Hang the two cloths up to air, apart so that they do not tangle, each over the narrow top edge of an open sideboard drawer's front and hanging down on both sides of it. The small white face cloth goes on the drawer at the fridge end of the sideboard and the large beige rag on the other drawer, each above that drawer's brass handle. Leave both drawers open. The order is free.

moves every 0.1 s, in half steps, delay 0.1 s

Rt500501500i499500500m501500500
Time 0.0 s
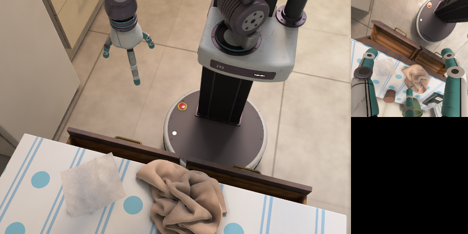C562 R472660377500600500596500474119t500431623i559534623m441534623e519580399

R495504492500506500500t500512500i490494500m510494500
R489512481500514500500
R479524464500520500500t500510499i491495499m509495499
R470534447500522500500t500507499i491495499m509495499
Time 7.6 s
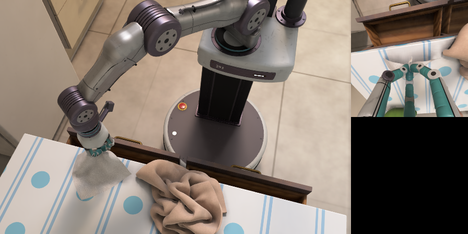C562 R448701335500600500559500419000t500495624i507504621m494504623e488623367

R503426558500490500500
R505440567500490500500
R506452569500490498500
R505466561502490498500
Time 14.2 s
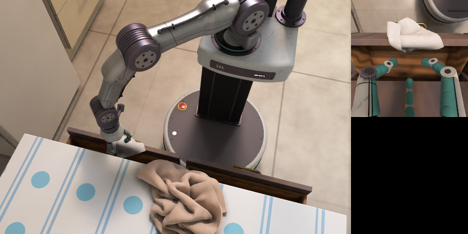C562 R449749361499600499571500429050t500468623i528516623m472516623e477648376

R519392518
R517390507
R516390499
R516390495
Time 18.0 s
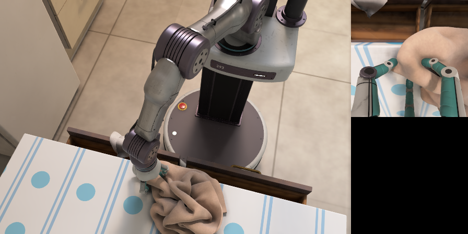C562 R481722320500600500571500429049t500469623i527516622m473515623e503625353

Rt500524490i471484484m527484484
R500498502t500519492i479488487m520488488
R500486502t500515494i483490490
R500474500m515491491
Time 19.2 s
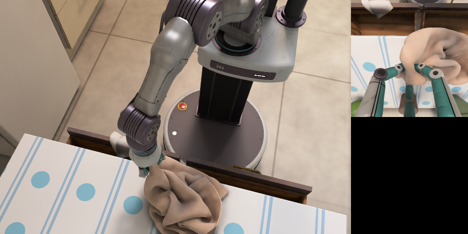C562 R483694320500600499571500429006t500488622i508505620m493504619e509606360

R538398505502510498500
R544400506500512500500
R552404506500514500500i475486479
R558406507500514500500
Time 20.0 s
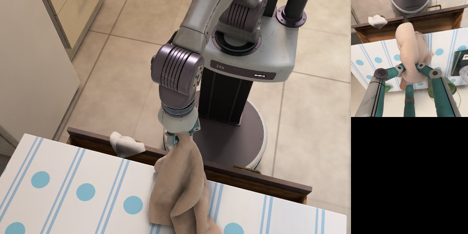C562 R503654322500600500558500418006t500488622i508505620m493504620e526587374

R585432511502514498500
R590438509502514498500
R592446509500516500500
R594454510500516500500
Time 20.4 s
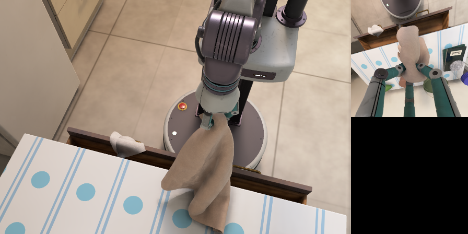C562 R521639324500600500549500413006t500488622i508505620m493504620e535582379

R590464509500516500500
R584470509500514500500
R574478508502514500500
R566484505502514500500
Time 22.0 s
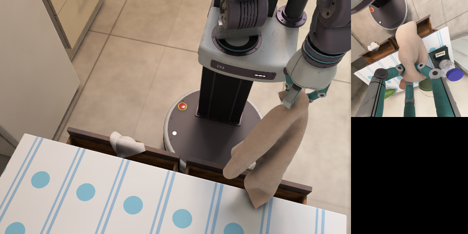C562 R555628328500600500530500405006t500488622i508505620m493504620e546580383

hold
hold
hold
hold
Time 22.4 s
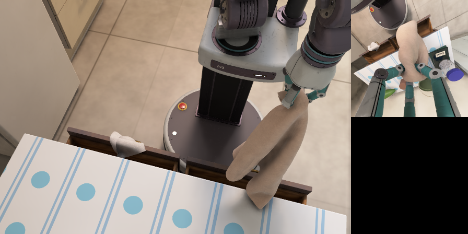C562 R555628328500600500530500405006t500488622i508505620m493504620e546580383

hold
hold
hold
hold
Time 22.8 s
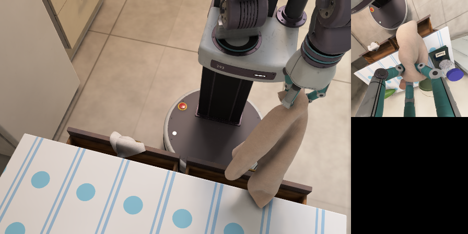C562 R555628328500600500530500405006t500488622i508505620m493504620e546580383

hold
hold
hold
hold
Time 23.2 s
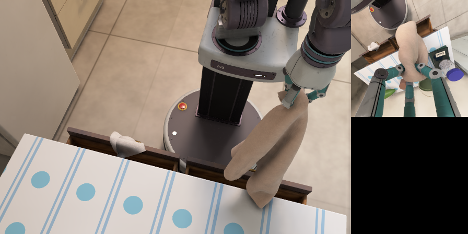C562 R555628328500600500530500405006t500488622i508505620m493504620e546580383

hold
hold
hold
hold
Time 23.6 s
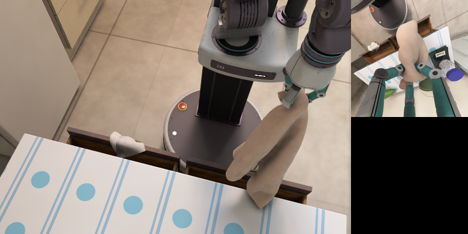C562 R555628328500600500530500405006t500488622i508505620m493504620e546580383

hold
hold
hold
hold
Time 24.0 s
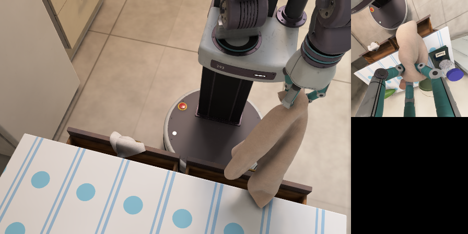C562 R555628328500600500530500405006t500488622i508505620m493504620e546580383

hold
hold
hold
hold
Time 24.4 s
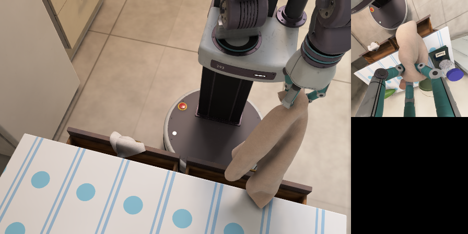C562 R555628328500600500530500405006t500488622i508505620m493504620e546580383

hold
hold
hold
hold
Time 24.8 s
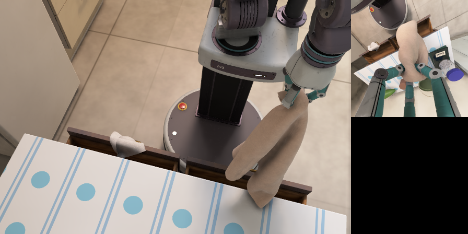C562 R555628328500600500530500405006t500488622i508505620m493504620e546580383

hold
hold
hold
hold
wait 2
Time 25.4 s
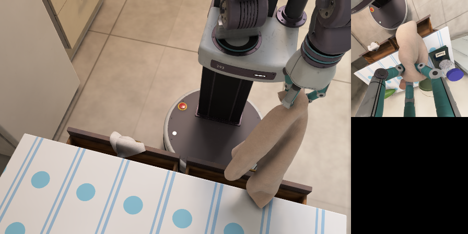C562 R555628328500600500530500405006t500488622i508505620m493504620e546580383

hold
R496516500
R496538496
R495564492498502500500
R495584490
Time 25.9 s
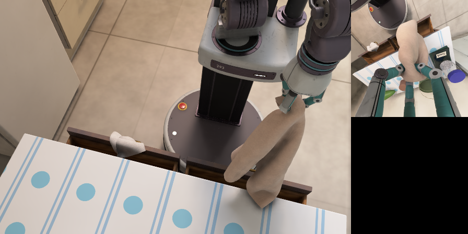C562 R555633327500600500530500405006t500488622i508505620m493504620e546580383

R495598492
R495604492
R495608494
R496608494
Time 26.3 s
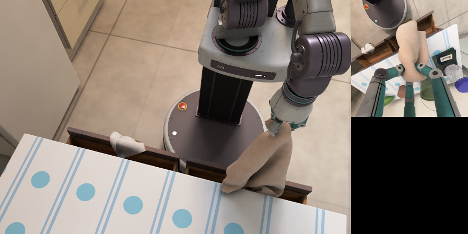C562 R554654325500600500530500405006t500488622i508505620m493504620e546582380

R498608496
R498606500
R498608502
R498608502
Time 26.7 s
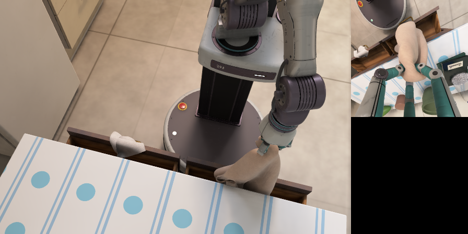C562 R554677324500600500530500405006t500488622i508505620m493504620e547586371

R500608504
R501606508
R503604516
R506600531500500500500
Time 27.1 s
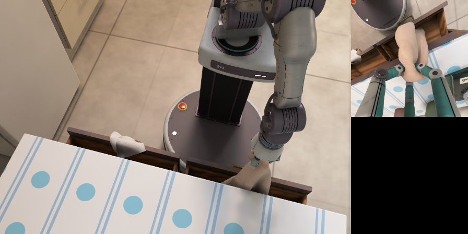C562 R554700325500600500530500405006t500488622i508505620m493504620e549596359

R512588549504500500500
R519574566510500501500
R522558578516500503500
R523546586518500505500
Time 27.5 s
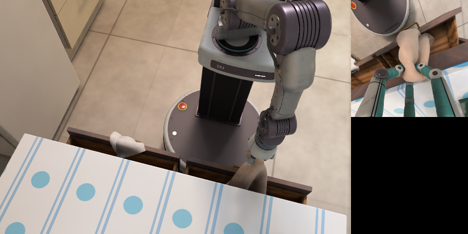C562 R557718336499600505530505405006t500488622i508505620m493504620e553606351

R523540588518500505500
R523542586517500507500
R521548582517500509500
R518554576515500509500
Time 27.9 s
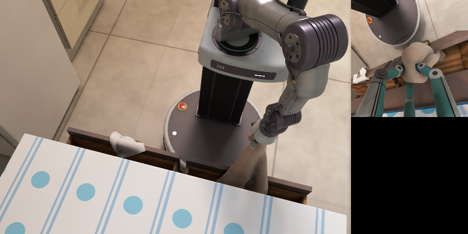C562 R563727354494598517529518406006t500488622i508505620m494504620e562613348

R516558570509500509500
R515562563505500508500i476486480
R511566557502500506500
R510568553498498506500
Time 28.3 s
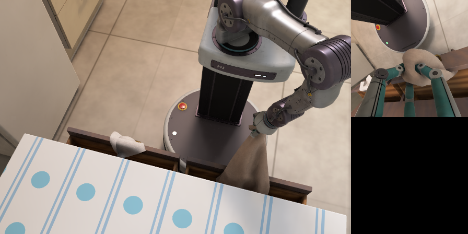C562 R567740369487596523528526408005t500489622i508505620m494504620e576627347

R508568547
R507570541496500504500
R505570535494500502500
R506570531494500500500
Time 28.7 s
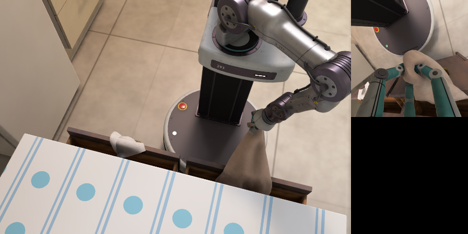C562 R569755378483596520528524407005t500489622i508505620m494504620e587644351

R502570520496500500500
R499570512
R496568498
R493566483498500494500
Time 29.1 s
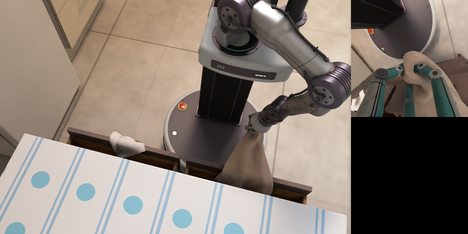C562 R570770382483597518528522407005t500489622i508505620m494504620e593660356

R488562471495500490500
R485554463493500487500
R487544459491500487500
R489534461489500489500t500522486
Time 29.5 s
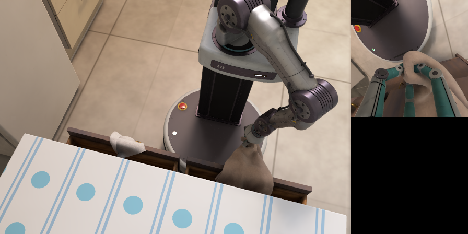C562 R568782375489598515529517406005t500489622i508505620m494504620e584671353

R492524471491500491500
R493516481493500493500
R497506490
hold
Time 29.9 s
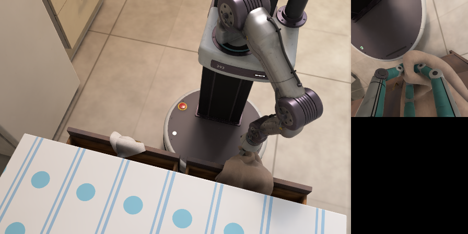C562 R566787369495599509530510405005t500489622i508505620m494504620e576676350

R502500500
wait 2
Rt500516490i481489486m517490487
Rt500497498i500500498m499501499
Rt500479501i519511503m480512503
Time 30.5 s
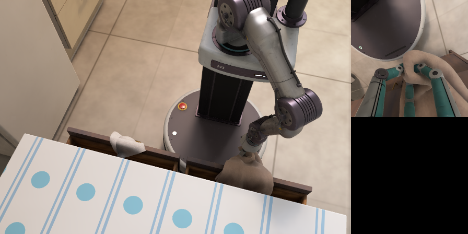C562 R566787369495599509530510405006t500489622i508505620m493504620e576676349

Rt500475501i523514503m475515503
Rt500477501i524514502m475514502
Rt500490501i512507501m487507501
Rt500498500i504502500m496503500
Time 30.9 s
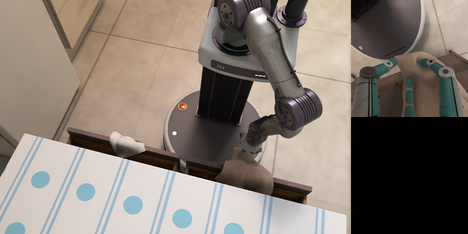C562 R566787369495599509530510405053t500465623i528516623m472516623e576676349

hold
R500488500
R500474500t500501500
R498452500498500498500
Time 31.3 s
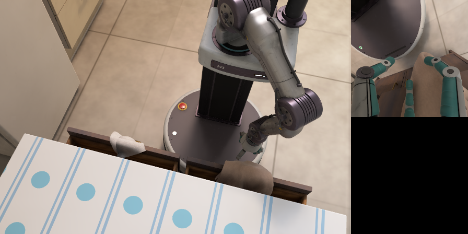C562 R566787369495599509530510405061t500463623i532519623m468519623e576675349

R498432500
R498416496
R499404492498500498500
R497400488496500498500
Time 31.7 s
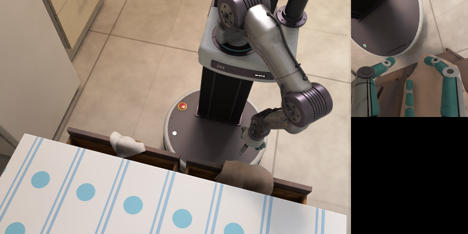C562 R566774368496600508530509405061t500463623i532519623m468519623e577664346

R493398485494500498500
R492400479492500495500
R490402473490500495500
R489404465
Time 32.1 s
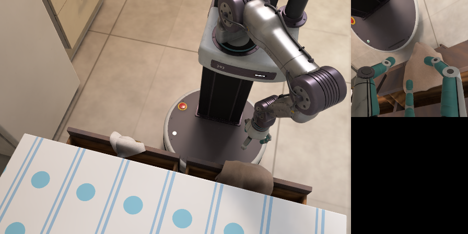C562 R565753365498600503530504405061t500463623i532519623m468519623e574643343

R487404461496500498500
R487408459
R487412459
R487424463
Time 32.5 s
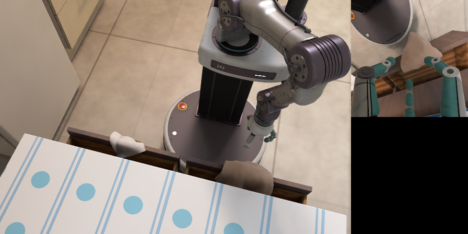C562 R563733357500600499530499405061t500463623i532519623m468519623e566621346

R488436469
R492452475
R493466483
R495480492
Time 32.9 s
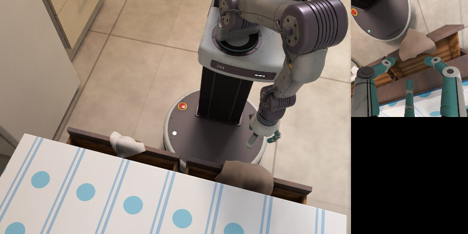C562 R561720351500600500530500405061t500463623i532519623m468519623e559606352

hold
hold
hold
hold
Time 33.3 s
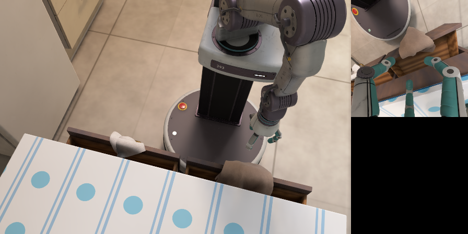C562 R560717350500600500530500405061t500463623i532519623m468519623e558603354

hold
hold
hold
hold
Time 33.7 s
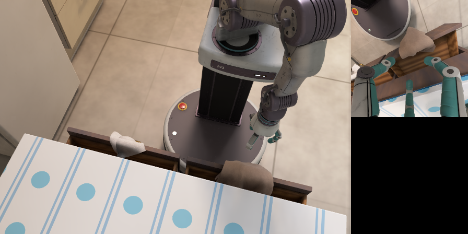C562 R560717350500600500530500405061t500463623i532519623m468519623e558603354

hold
hold
hold
hold
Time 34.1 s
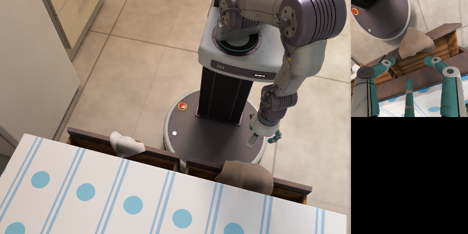C562 R560717350500600500530500405061t500463623i532519623m468519623e558603354

done
